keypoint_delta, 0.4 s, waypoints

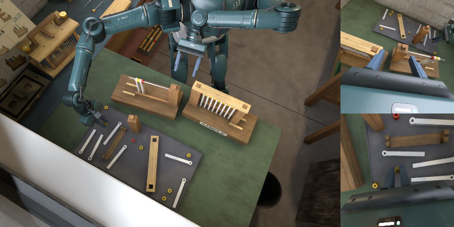R -294 1003 368, 36 93 -13, -31 -1 -95, 15. L 73 807 527, -25 66 -71, -95 -2 32, 68. Base. Camera 1907, 1 92 38, 100 -1 0

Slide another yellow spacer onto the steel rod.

R485494577585430456594430484 L500500500500500500500500500 B500500500
